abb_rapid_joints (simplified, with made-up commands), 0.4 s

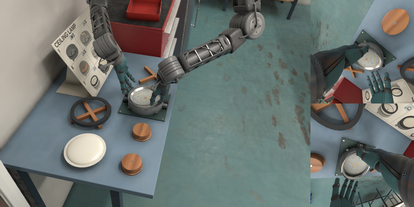R joints 5 14 -38 90 45 -87 137, 331 12 122, -10 87 -49, -39 -48 -78, 41, tips 68 88 87, 33 138 103, 6 150 105, -22 140 103. L joints 11 24 -41 88 58 -88 123, 336 53 126, -27 -86 -44, 30 -50 81, 39, tips 69 -88 86, 33 -137 103, 5 -147 110, -22 -139 103. Torso joints 622. Base. Camera 1098 371 825, -68 -25 -69, -39 92 5
T_ROB_R: MoveAbsJ [5.3,14.2,-38.2,90.4,45.3,-86.8,136.5], v10, fine, tool0;
T_ROB_R: g_MoveTo 41.4;
T_ROB_R: Set_thumb [68.4,87.7,86.8];
T_ROB_R: Set_index [32.9,137.8,102.8];
T_ROB_R: Set_middle [5.5,150.4,105.2];
T_ROB_R: Set_ring [-21.6,139.6,103.3];
T_ROB_L: MoveAbsJ [10.7,23.7,-40.7,88.1,58.1,-88.4,123.1], v10, fine, tool0;
T_ROB_L: g_MoveTo 39.2;
T_ROB_L: Set_thumb [68.6,-87.6,86.4];
T_ROB_L: Set_index [32.9,-136.9,103.0];
T_ROB_L: Set_middle [5.3,-146.8,109.7];
T_ROB_L: Set_ring [-21.8,-139.2,102.9];
Set_torso [621.7];
Set_base [0.0,0.0,0.0];

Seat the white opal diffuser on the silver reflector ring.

T_ROB_R: MoveAbsJ [12.1,14.4,-36.4,86.2,48.3,-92.2,132.7], v150, fine, tool0;
T_ROB_R: g_MoveTo 41.0;
T_ROB_R: Set_thumb [68.5,87.5,87.0];
T_ROB_R: Set_index [32.3,138.0,102.5];
T_ROB_R: Set_middle [5.6,149.0,107.0];
T_ROB_R: Set_ring [-21.6,138.9,102.9];
T_ROB_L: MoveAbsJ [17.3,20.2,-42.1,84.3,56.2,-91.2,129.0], v150, fine, tool0;
T_ROB_L: g_MoveTo 39.8;
T_ROB_L: Set_thumb [68.8,-87.4,86.4];
T_ROB_L: Set_index [33.1,-138.6,102.2];
T_ROB_L: Set_middle [5.5,-148.8,107.5];
T_ROB_L: Set_ring [-21.7,-139.5,103.7];
Set_base [0.1,0.0,0.0];
